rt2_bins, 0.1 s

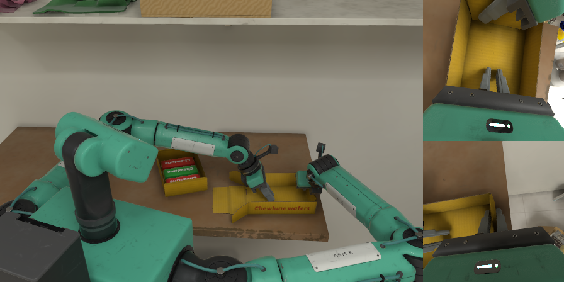R 697 -321 27, 59 24 -77, 36 -93 -1, 14. L 620 -212 17, 17 -48 -86, -94 -34 0, 13. Base. Camera -427 -437 853, 80 32 -51, 37 -93 -2

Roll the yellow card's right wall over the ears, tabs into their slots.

0 128 128 128 128 127 128 224 128 128 128 128 128 128 224 128 128 128
